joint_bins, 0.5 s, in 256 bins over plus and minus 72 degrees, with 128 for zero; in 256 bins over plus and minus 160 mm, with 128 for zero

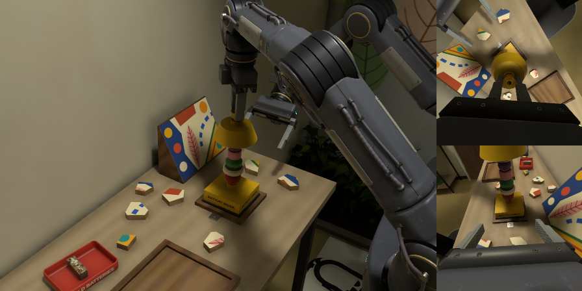R joints -5 54 -38 82 -116 -82 40, 535 -163 914, 3 83 -56, 100 -4 -1, 110. L joints -18 51 25 58 -35 88 -95, 541 -16 1062, 0 0 -100, -67 74 0, 26. Torso joints 518. Base. Camera 132 832 1566, 40 -74 -54, -87 -49 4

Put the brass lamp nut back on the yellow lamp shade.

128 128 128 128 128 128 128 255 133 130 140 129 120 130 58 95 128 128 128 128
